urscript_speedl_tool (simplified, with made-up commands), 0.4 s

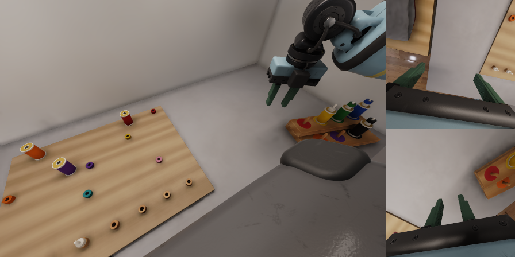R 253 282 342, 0 100 0, 99 0 -15, 34. L -545 239 -147, 0 100 0, 87 0 50, 110. Base. Head -30 50. Camera 420, 0 77 64, 100 0 0

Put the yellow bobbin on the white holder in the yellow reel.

right: speedl(in_tool([-0.057, -0.232, 0.033, 0.02, 0.00, -0.03]), a=5)
right: rq_move(176)
left: speedl(in_tool([0.000, 0.000, 0.000, 0.00, 0.00, 0.00]), a=5)
left: rq_move(0)
set_base([0.000, 0.000, 0.000])
set_head([0.00, 0.00])
